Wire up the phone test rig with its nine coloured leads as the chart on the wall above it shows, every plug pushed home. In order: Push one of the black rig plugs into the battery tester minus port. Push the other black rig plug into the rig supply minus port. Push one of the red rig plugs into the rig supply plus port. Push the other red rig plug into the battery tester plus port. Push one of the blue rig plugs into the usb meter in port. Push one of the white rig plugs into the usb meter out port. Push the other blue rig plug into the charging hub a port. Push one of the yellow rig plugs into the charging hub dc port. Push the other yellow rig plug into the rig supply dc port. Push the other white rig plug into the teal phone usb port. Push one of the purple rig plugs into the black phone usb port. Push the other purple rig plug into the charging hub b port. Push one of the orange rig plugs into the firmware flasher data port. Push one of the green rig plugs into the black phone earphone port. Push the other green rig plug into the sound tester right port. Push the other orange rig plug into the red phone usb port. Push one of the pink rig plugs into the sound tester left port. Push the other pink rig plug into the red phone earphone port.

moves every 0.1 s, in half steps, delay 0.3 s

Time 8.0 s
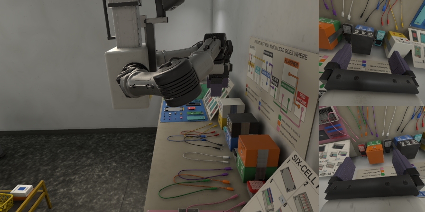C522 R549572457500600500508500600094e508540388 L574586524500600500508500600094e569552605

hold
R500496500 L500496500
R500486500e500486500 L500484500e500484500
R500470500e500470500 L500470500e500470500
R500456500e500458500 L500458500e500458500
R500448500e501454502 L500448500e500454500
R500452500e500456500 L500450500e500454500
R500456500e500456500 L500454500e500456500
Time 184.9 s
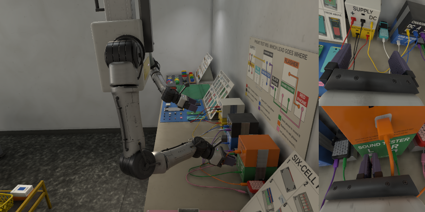C522 R575659461590544493492500400007e472619414 L549631566590543493492500400094e481579640

R529492498
R529494498
hold
R520494499
R509496500501500497500
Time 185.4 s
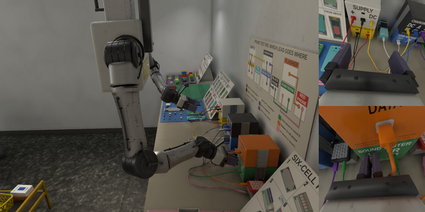C522 R578659461589544492491500400007e475619415 L548631566590544493492500400094e481579640

R496500502500500500500
R494502501
hold
R494502501501500502500
hold
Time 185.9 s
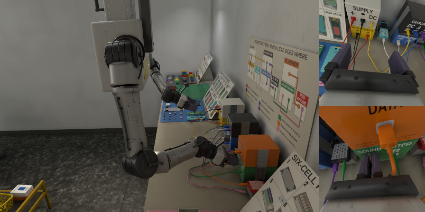C522 R578659461589544492491500400007e474619415 L549631566590543493492500400094e481579640

hold
R500500500
R504498500500500500510
hold
hold
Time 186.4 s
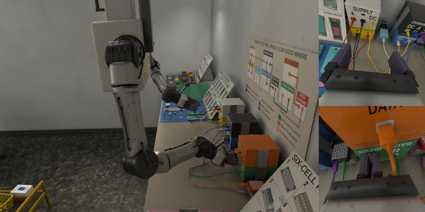C522 R578659461589544492491500400007e474619415 L549630566590543493492500400094e481579640

hold
R501498502
R492484506
R481474515500500500533
R478480535
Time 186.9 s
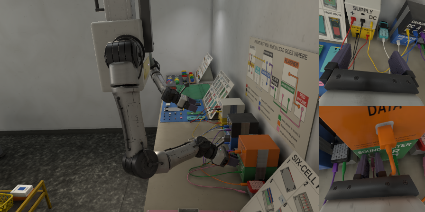C522 R578659461589544492491500400017e475619415 L549631566590543493492500400094e481579640

R480490556
R474480550
R464460526500502500500
R471432493500504500500
R488414473500506500500
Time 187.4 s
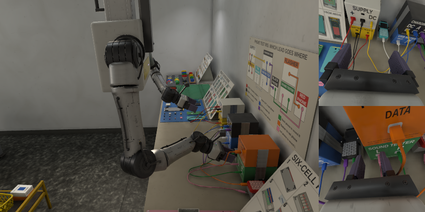C522 R574655468589544492491500400044e473620418 L549631566590543493492500400094e481579640

R494420446500512500500
R491440423500518500500
R483472405500522500500e469486462
R483498396500524500500
R486528401500524500500
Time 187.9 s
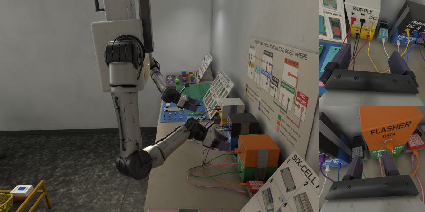C522 R568638465589544488486500401050e469619414 L549630566590543493492500400094e481579640

R487552412499520498500
R487570421499518498500
R490576430500516500500
R504568444500514500500
R522550456500510500500
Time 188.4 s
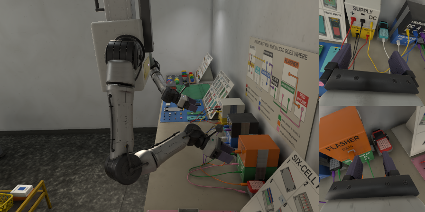C522 R564640440585544470467500406050e460615404 L549631566590543493492500400094e481579640

R534526475
R537510489
R523500497
R509500500
hold
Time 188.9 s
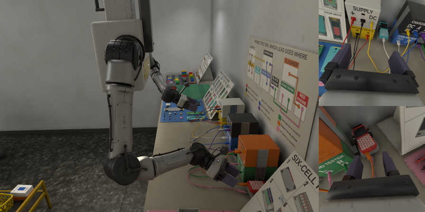C522 R567655427581544462457500410050e461615404 L549630566590543493492500400094e481579640

hold
hold
hold
R480500506502500504500
R457500509504500507500
R431502514504498512500
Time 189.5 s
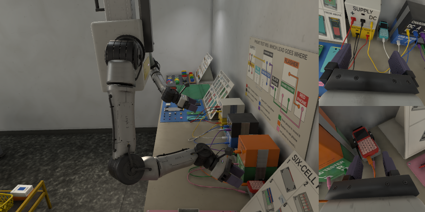C522 R571655426581544462457500410050e464615405 L549631566590543493492500400094e481579640

R415502518505498513500
R407502520508498514500
R411502520507498512500
R431502514504498512500
R454502511502498508500
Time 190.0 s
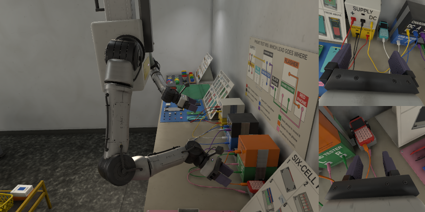C522 R557655429578551464458500409050e455613402 L549631566590543493492500400094e481579640

R478500505
R492500502
hold
hold
R511500499501494502500
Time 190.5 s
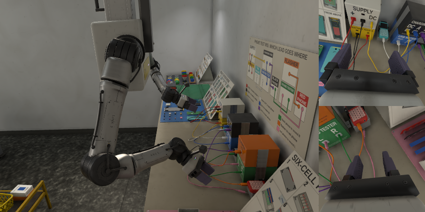C522 R541655432574559467460500408050e444609399 L549631566590543493492500400094e481579640

R520500499501484502500
R531498495500476500500
R537498494500470500500
R540500495500466500500
R540500495502466499500
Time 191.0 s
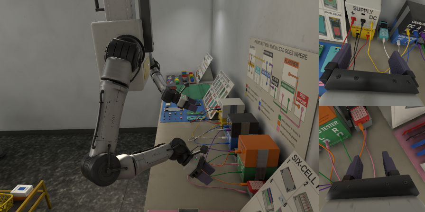C522 R543655432575559471465500406050e446608397 L549631566590543493492500400094e481579640

R531500495502474499500
R520500496500482500500
R509500500500490500500
hold
R500500500
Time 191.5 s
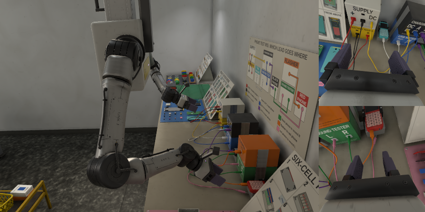C522 R553655431581559493491500400050e455602385 L549631566590543493492500400094e481579640

hold
R500502500500502500468
R494506501500506500500
R487512505500510500500
R483516507500514500500
R482518505500516500500
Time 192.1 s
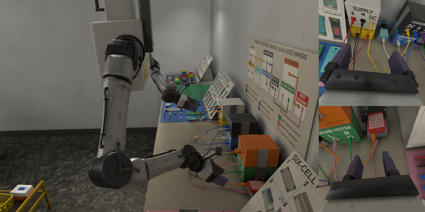C522 R554655431581559496495500400050e457601384 L549631566590543493492500400094e481579640

R482518505500516500500
R482518505500516500500
R482520505500516500500
R482520505500516500500
R487520505500512500500
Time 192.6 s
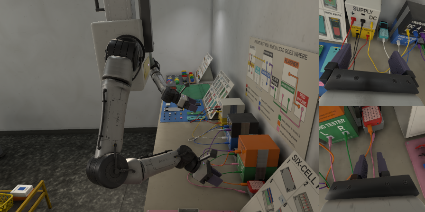C522 R550659432580559487483500401022e452606390 L549631566590543493492500400094e481579640

R492524502498508501500
R496524500
R498520501500502500500
hold
hold
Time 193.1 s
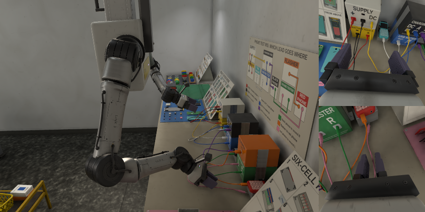C522 R546665433577559477472500404018e448610398 L549631566590543493492500400094e481579640

R502500499
R502500499500500500482
hold
hold
hold
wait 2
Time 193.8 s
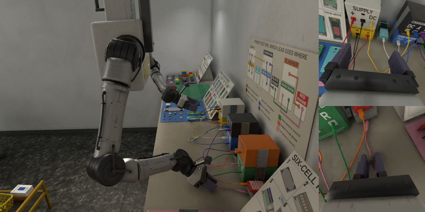C522 R546667433577559476471500404018e448611399 L549631566590543493492500400094e481579640

hold
hold
hold
hold
R486490496
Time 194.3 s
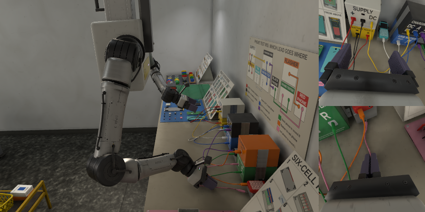C522 R546667433577559476471500404002e448611399 L549631566590543493492500400094e481579640

R470480491e470486486
R450484486
R437494484
R432500482
R433502481
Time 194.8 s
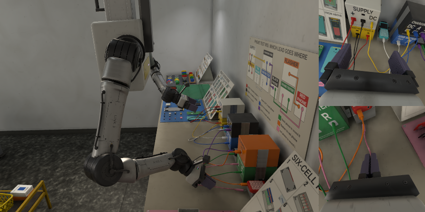C522 R543665432577559476471500404002e446609398 L549630566590543493492500400094e481579640

R444506484
R459512490500500500511
R479510495
hold
R500500500
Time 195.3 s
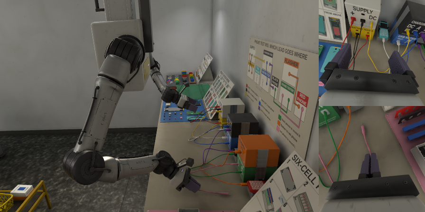C522 R527665428577559477471500404002e433602393 L549631566590543493492500400094e481579640

R500496500
R500478500
R510460497499496498537
R541460487498486492500
R573468479497476486500
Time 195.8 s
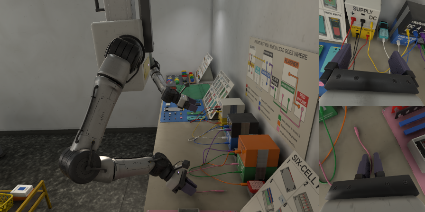C522 R524666427577559477471500404013e431601393 L549631566590543493492500400094e481579640

R592474478497470481500
R591480479497470481500
R571486480499476485500
R549490485499484489500
R524494494500492496500
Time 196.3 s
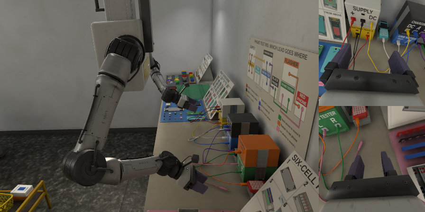C522 R537657424585551488486500401049e439598385 L549631566590543493492500400094e481579640

R507498501
R500500500500498500500
hold
hold
R500502513502506504500
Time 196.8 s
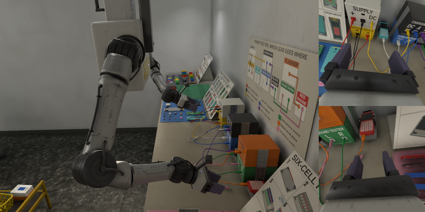C522 R549655421590544499499500400050e446597381 L549631566590543493492500400094e481579640

R497502529501510506500
R498500547501516511500
R494500557501520515500
R494502562502524517500
R495502559501522515500
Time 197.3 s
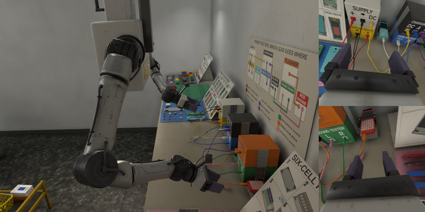C522 R548655423589546497496500400050e447599383 L549631566590543493492500400094e481579640

R497500549502518512500
R496500531502512508500
R499500514
R500500504501502502500
hold
